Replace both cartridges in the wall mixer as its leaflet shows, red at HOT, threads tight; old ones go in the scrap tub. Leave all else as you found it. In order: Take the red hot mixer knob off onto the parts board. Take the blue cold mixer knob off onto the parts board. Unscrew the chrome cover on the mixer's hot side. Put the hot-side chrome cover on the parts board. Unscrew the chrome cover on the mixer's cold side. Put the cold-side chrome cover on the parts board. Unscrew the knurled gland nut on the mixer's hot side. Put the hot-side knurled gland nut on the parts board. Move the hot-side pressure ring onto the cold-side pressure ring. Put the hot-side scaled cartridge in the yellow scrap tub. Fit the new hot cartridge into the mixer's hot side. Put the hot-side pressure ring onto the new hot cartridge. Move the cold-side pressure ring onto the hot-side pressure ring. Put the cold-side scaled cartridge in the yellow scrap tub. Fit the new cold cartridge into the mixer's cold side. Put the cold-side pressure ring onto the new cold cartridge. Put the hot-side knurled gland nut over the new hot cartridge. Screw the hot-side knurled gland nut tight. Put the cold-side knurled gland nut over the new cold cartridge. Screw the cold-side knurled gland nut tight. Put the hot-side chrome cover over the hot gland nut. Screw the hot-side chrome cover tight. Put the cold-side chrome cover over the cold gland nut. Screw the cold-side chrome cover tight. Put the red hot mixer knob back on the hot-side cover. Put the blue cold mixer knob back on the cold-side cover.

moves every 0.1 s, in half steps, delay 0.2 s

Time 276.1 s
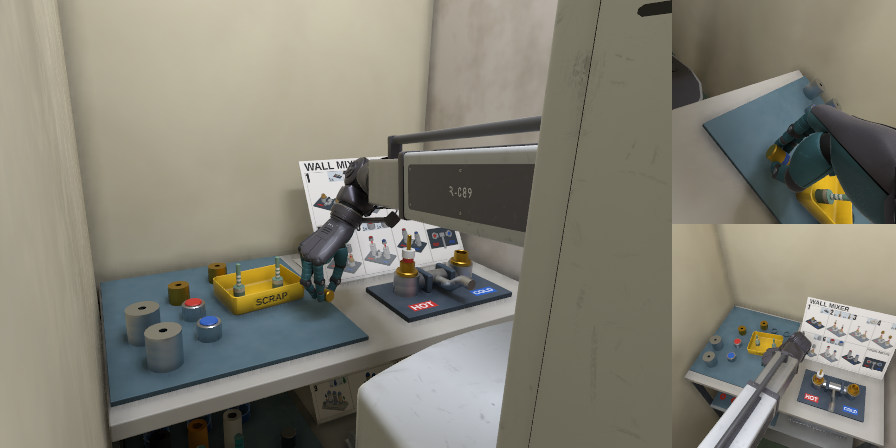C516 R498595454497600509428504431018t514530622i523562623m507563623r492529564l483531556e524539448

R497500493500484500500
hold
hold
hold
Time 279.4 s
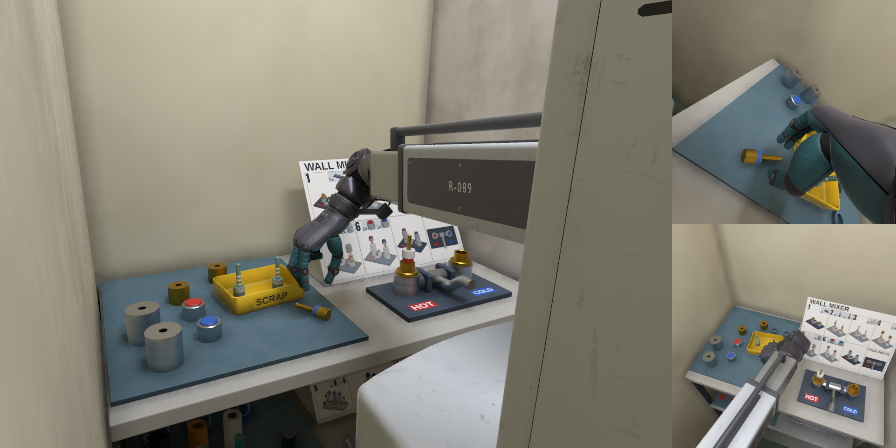C516 R494589457499600506409501459036t515522622i523573623m507573623r492531578l482532569e525535445

R495488511499538502500
R495490511499536502500
R496494510497536501500
R496496510497538501500
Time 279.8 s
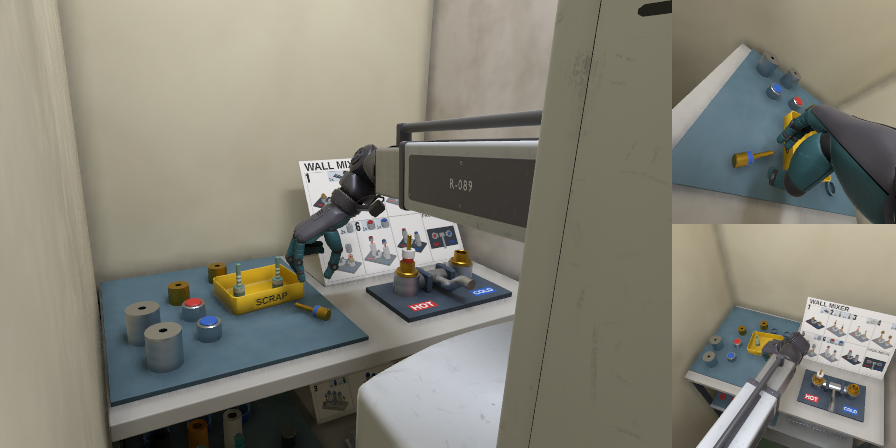C516 R493587459500600504401500486036t515522622i523573623m507573623r492532578l482532570e527533441

R496496510499538502500
R497494508499536502500
R497496508497536501500
R496496510497538501500
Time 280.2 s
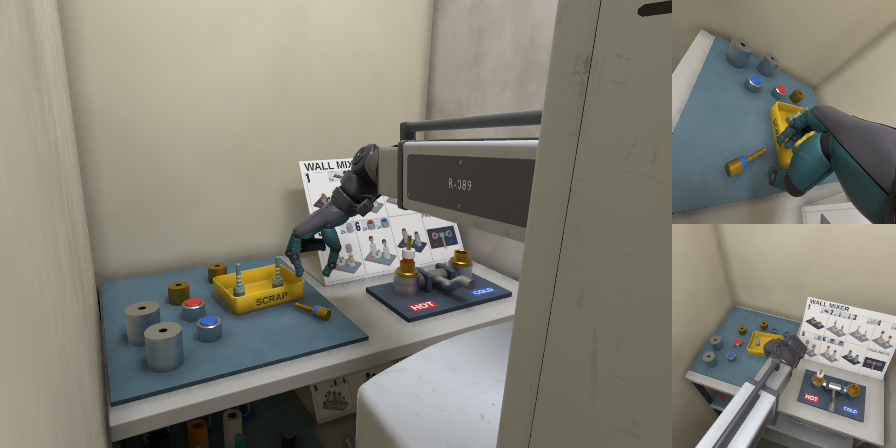C516 R492586461500600502401500513036t515522622i523573623m507573623r492532578l482532570e528533436

R496496510499538502500
R498496511500538500500
R498496511498538499500
R497496508498536499500
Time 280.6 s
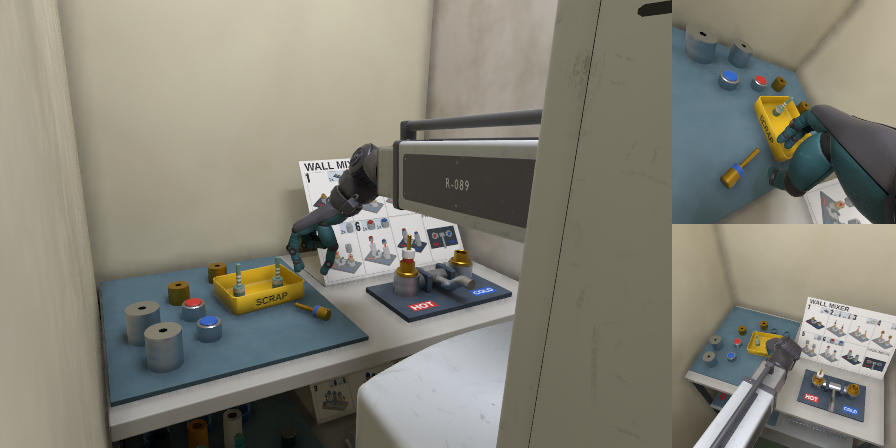C516 R492585462500600501408500540036t515522622i523573623m507573623r492532578l482532570e527532431

R496500502500536496500
R498504499502534489500
R497506498502534485500
R496506495503534483500
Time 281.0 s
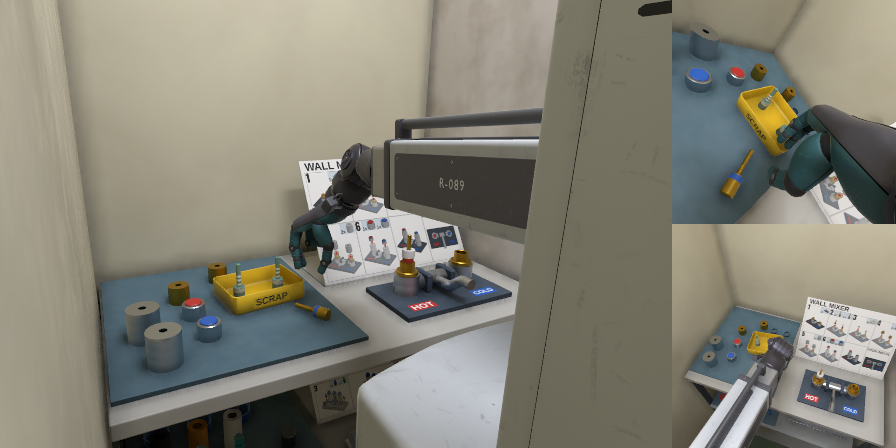C516 R491585463504600500422503563036t515522622i523573623m507573623r492532578l482532570e522531425

R496508495503532483500
R498508496503532483500
R498508496504532482500
R496508495504534482500
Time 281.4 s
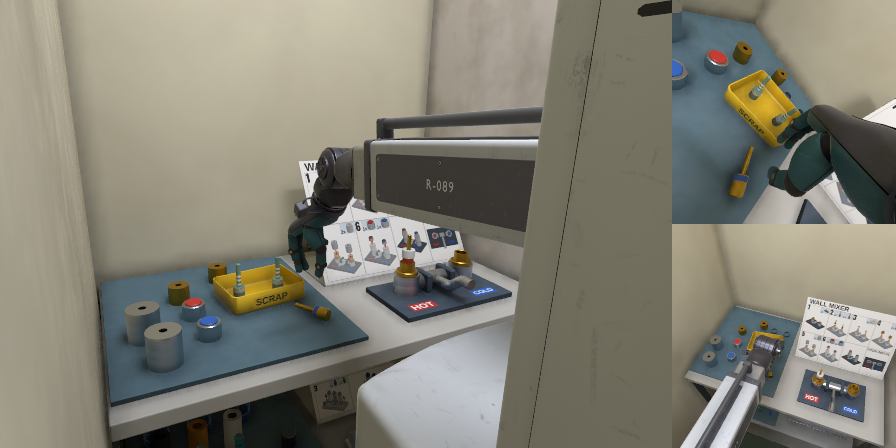C516 R491586462515599500440510580036t515522622i523573623m507573623r492532578l482532570e514531420

R496508495503534483500
R498508496502534482500
R498508496502532482500
R498508496502532482500
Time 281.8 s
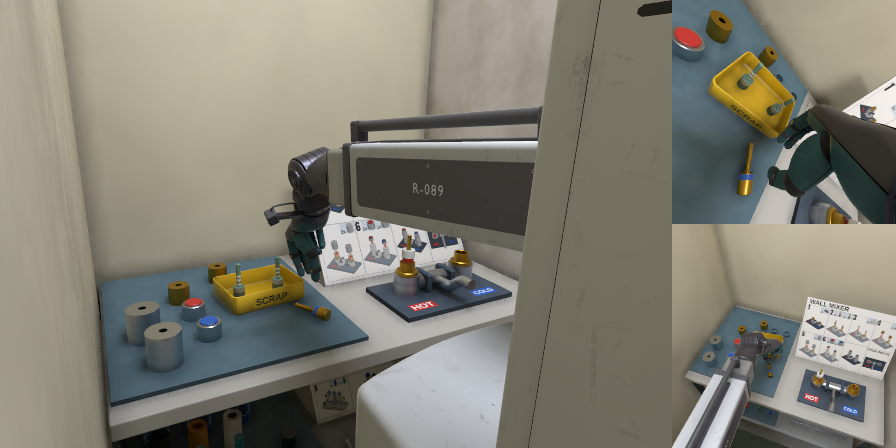C516 R491588460527596497463514592036t515522622i523573623m507573623r492532578l482532570e504532417

R498508496504534482500
R498508499504534482500
R498508499502532482500
R499510497502532482500
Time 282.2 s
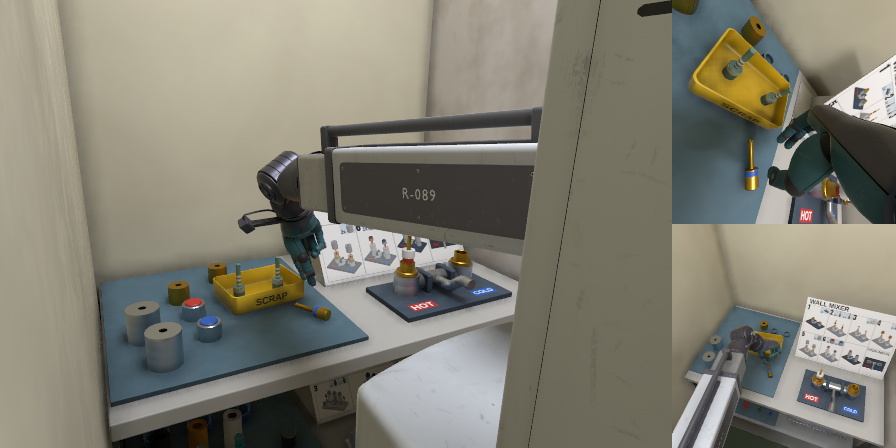C516 R491589459536593492485514598036t515522622i523573623m507573623r492532578l482532570e496533417

R499510497502534482500
R498508496502534482500
R498508499502534482500
R498510499502532482500
